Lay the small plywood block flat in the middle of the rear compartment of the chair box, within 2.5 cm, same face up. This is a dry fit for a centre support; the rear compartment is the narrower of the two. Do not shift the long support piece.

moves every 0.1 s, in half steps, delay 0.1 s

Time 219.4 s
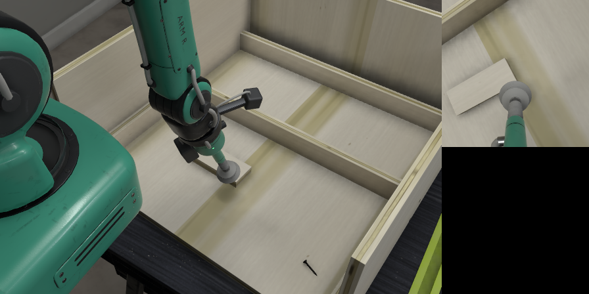C546 R500665391523593530545517412040e474524356

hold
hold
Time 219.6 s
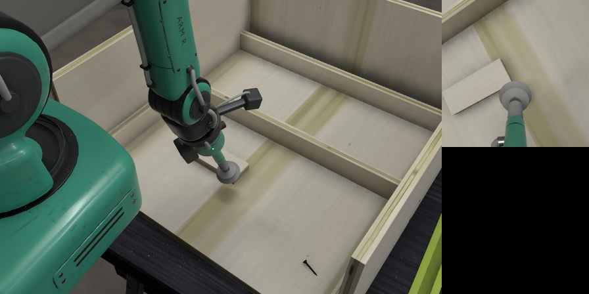C546 R500665391523593530545517412040e474524356

R496500512500496500500
R489502526500492500500
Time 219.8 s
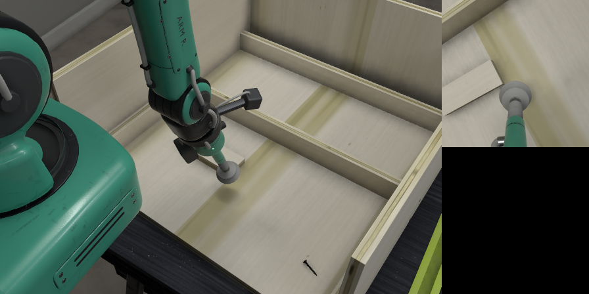C546 R500665391523593530545517412040e473524356

R483504543500488500500
R480508553500484502500
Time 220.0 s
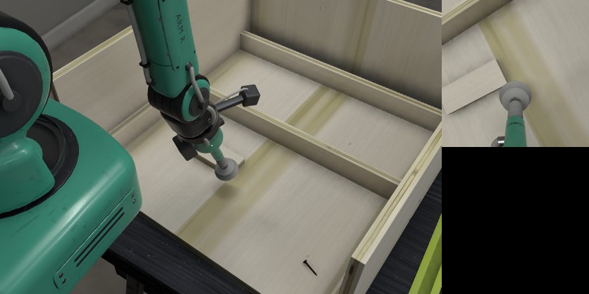C546 R498666395522593531549517414040e472525359

R480510555500484502500
R482508549502486500500
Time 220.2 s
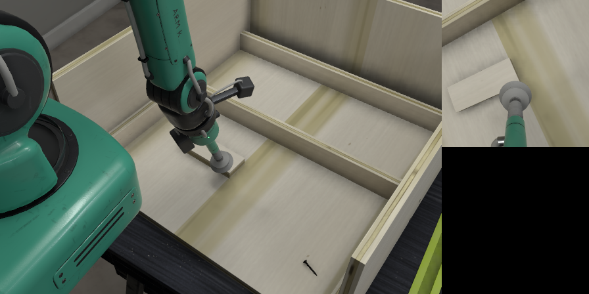C546 R496667401520593532554517417040e471527362

R485508535502490500500
R491508522500494500500
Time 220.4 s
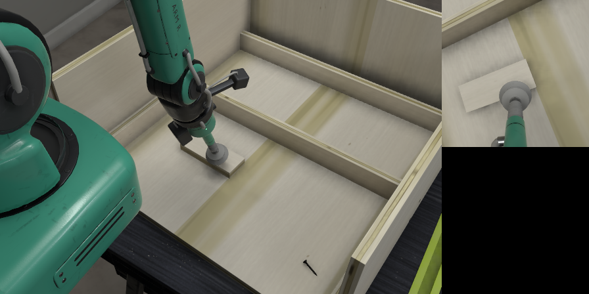C546 R494668406518593533558517420040e470529364

R494504512
hold
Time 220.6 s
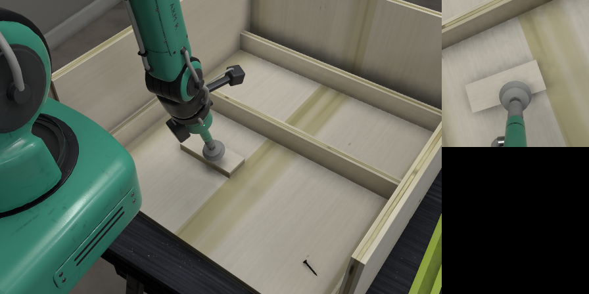C546 R493669408518593533559517421040e470529365

hold
hold
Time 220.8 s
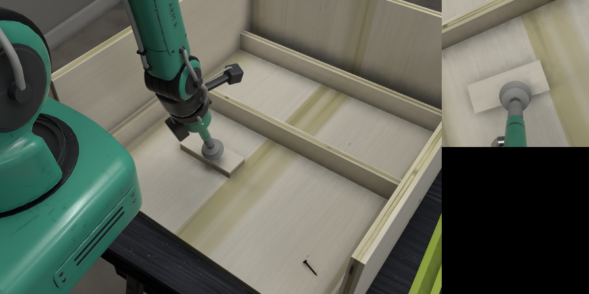C546 R492669409518593533559517421040e470529365

hold
R502498498
R504498496
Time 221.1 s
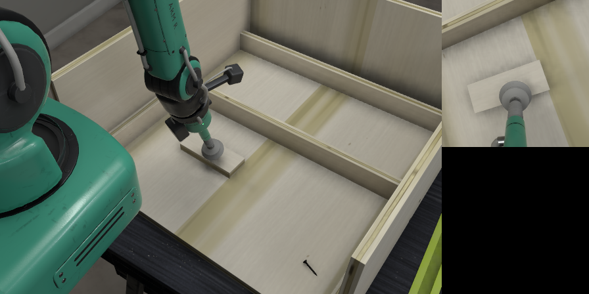C546 R492669408518593533559517421040e470529365

hold
R502498498
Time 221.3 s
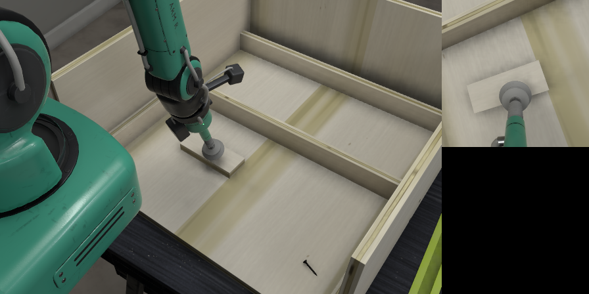C546 R493668408518593533559517421040e470529364

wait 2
R496500506500498500500
R492500514500496500500
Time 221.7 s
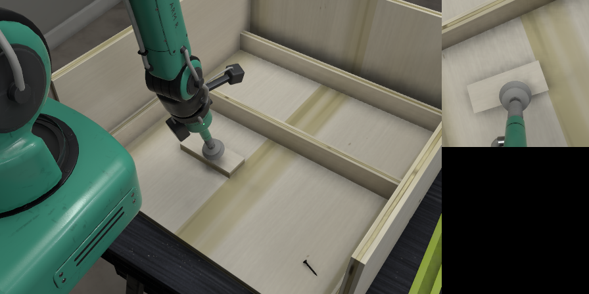C546 R493668408518593533559517421040e470529365

R491498516500494500500
R492498512
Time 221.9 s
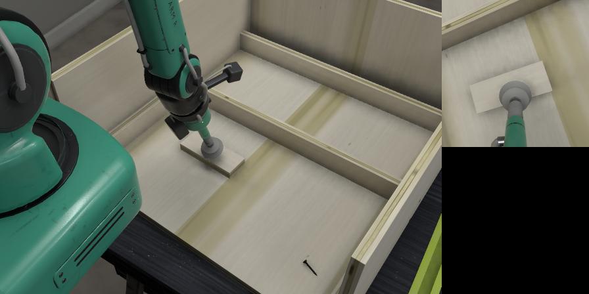C546 R492668410517593533561517422040e469529365

R496500506
hold
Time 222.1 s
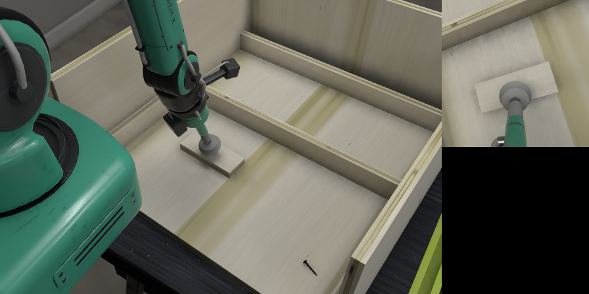C546 R491668412517593533562516423040e469530366

hold
hold
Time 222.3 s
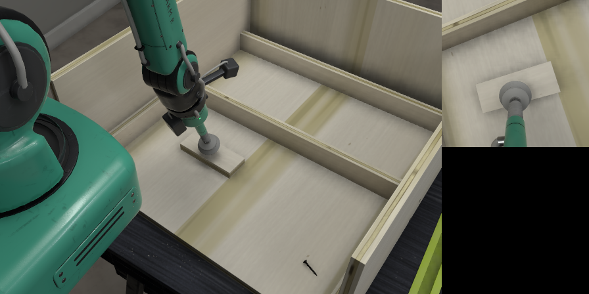C546 R491669412517593533562517423040e469530366

R504512504502498500460
R506526508
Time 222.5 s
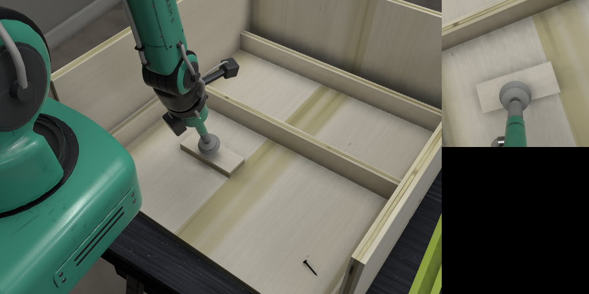C546 R491670412517593534562517423040e469531366

R506532508500500502500
R506528510
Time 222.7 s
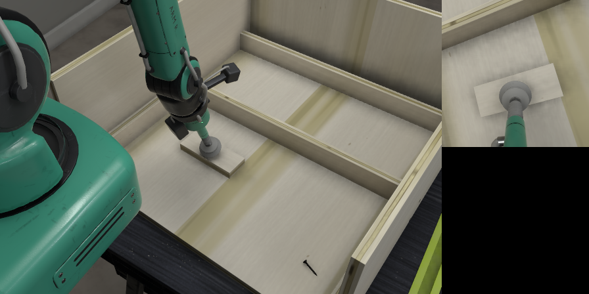C546 R491673414516593534562517423000e470534368

R504522506
R502516502
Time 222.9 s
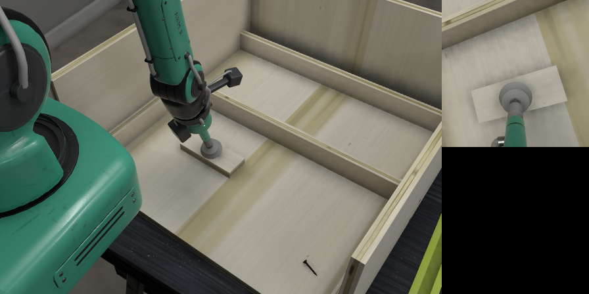C546 R492676415516593534562517423000e471537369

R502510498
hold
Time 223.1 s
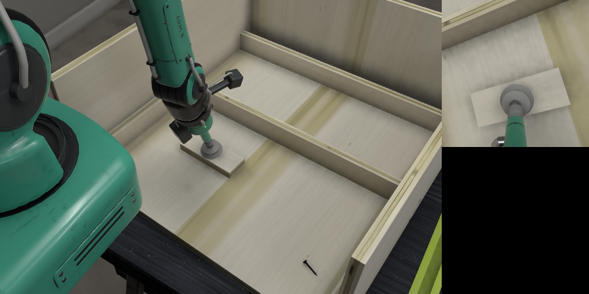C546 R492677415516593534562517424000e471538370

hold
hold
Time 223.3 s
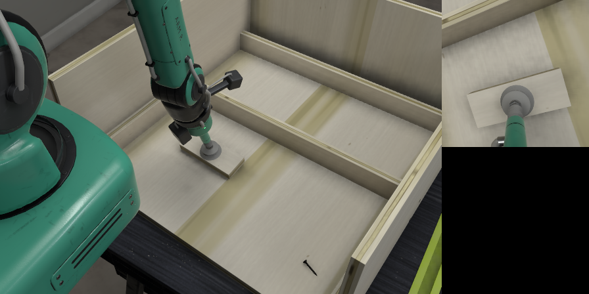C546 R492677414516593533562517423000e471538370

hold
hold
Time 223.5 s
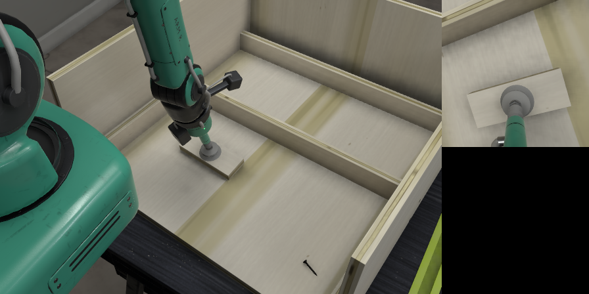C546 R492677414516593533562517423000e471538370

R502484504
R504464504
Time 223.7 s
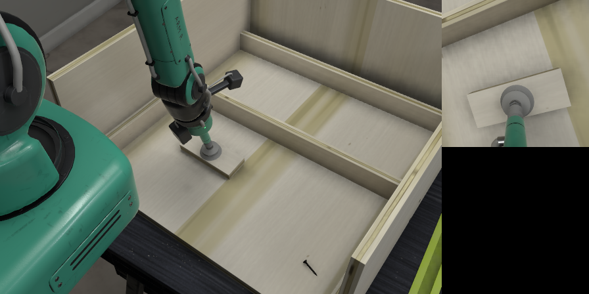C546 R492675415516593533562517423000e471537369

R516442507502502500500
R527426515502504500500
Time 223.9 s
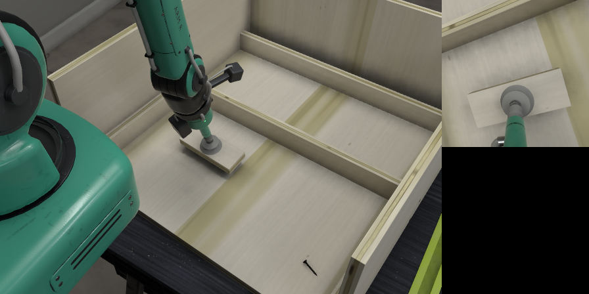C546 R493669415516593533561517423000e471532368

R535432521500506498500
R537454521500506500500
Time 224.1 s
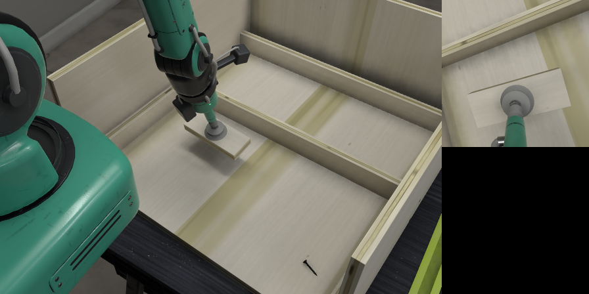C546 R496661417517593533560517422000e470526366

R525476515
hold
